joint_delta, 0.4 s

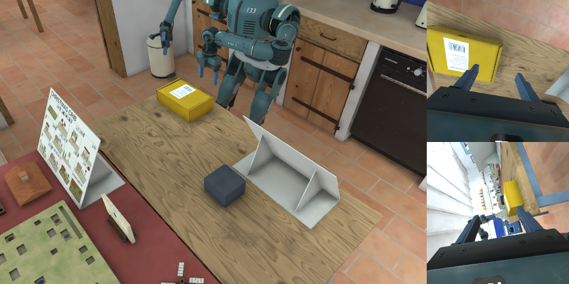R joints 64 107 -112 112 -153 -53 122, 330 -371 945, 69 72 -9, -5 -7 -100, 80. L joints 94 31 -87 102 90 -92 71, 454 91 992, 8 -1 -100, 2 100 0, 80. Torso joints 383. Base. Camera 1379 984 1816, -53 -49 -69, -68 73 0

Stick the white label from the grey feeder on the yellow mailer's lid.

L501501500499502497497500 B500500500
